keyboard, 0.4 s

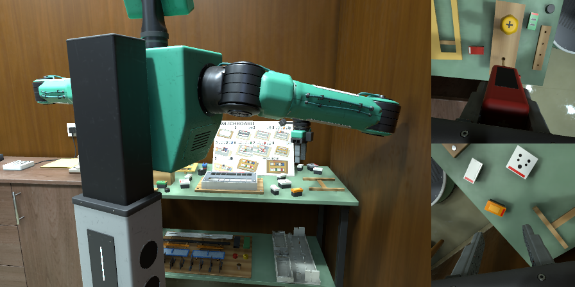R 345 302 1170, 0 100 -1, 59 1 81, 52. L -349 200 1367, 0 100 0, -21 0 -98, 42. Base. Camera 459, 0 20 98, 100 2 0

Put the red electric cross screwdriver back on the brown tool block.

L> a1 f11 x17
